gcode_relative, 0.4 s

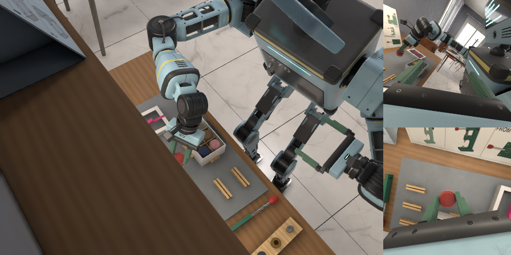R 596 -64 125, 34 9 -93, 28 -96 0, 39. L 353 220 310, -1 -100 -7, -94 -1 34, 110. Camera 1011 357 1232, -40 -36 -84, -70 71 3

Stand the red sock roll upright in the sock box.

T1 G91 G1 X-87.0 Y-36.3 Z1.0 A0.1 B-0.6 C-2.9 S29.0
